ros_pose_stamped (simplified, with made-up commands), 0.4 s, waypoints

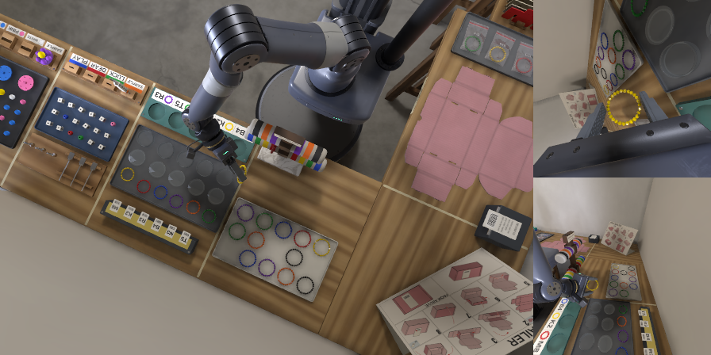R 476 -133 123, 43 70 -57, -19 -55 -82, 63. Base. Camera 512 -11 1108, -6 -4 -100, -41 91 -1
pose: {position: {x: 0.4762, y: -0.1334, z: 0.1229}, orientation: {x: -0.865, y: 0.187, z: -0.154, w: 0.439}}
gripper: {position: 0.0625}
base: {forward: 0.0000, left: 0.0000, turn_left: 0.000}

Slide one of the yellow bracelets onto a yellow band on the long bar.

pose: {position: {x: 0.3921, y: -0.2062, z: 0.1293}, orientation: {x: -0.761, y: 0.332, z: -0.118, w: 0.545}}
gripper: {position: 0.0575}
